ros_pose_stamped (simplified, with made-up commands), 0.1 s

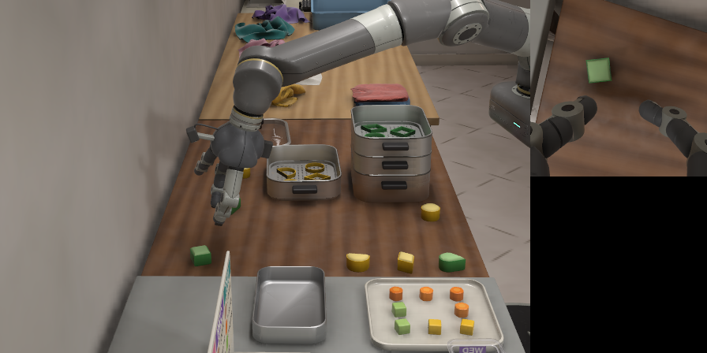R 836 222 108, 30 -7 -95, 0 -100 8, 43, tips 0 -34 176, 30 123 158, 0 31 178, -30 123 159. Base. Camera 972 1703 788, -14 -91 -39, -99 16 -2
pose: {position: {x: 0.8359, y: 0.2225, z: 0.1076}, orientation: {x: 0.987, y: 0.005, z: 0.153, w: 0.037}}
gripper: {position: 0.0426}
thumb: {thumb_x: 0.0000, thumb_y: -0.0344, thumb_z: 0.1758}
index: {index_x: 0.0303, index_y: 0.1234, index_z: 0.1582}
middle: {middle_x: 0.0000, middle_y: 0.0314, middle_z: 0.1779}
ring: {ring_x: -0.0303, ring_y: 0.1225, ring_z: 0.1590}
base: {forward: 0.0000, left: 0.0000, turn_left: 0.000}

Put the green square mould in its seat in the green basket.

pose: {position: {x: 0.8605, y: 0.2377, z: 0.0895}, orientation: {x: 0.983, y: 0.056, z: 0.172, w: 0.028}}
thumb: {thumb_x: 0.0000, thumb_y: -0.0343, thumb_z: 0.1759}
index: {index_x: 0.0303, index_y: 0.1253, index_z: 0.1569}
middle: {middle_x: 0.0000, middle_y: 0.0318, middle_z: 0.1779}
ring: {ring_x: -0.0303, ring_y: 0.1260, ring_z: 0.1555}
